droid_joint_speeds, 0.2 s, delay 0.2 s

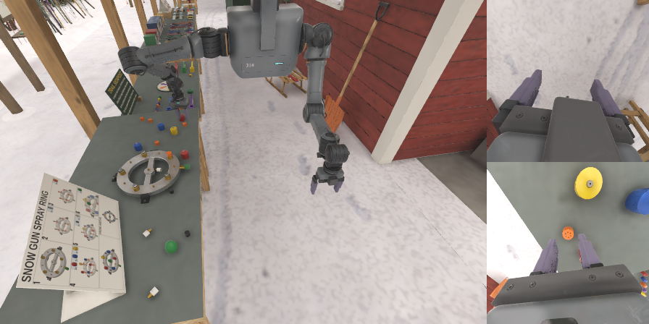R joints 85 72 131 124 60 -21 -93, -106 -479 67, 0 0 -100, -13 -99 0, 40. L joints 20 -1 -5 82 4 -102 2, 542 206 48, 0 0 -100, 0 -100 0, 94. Torso joints 530. Base. Camera 1157 -175 832, -73 4 -69, 8 100 -3

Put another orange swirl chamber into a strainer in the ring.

[0.38, 0.26, 0.03, -0.17, -0.48, 0.02, 0.04, 0.58, 0.00, 0.00, 0.00, -0.02, 0.00, 0.02, 0.00, 0.00, 0.008, 0.000, 0.000, 0.00]
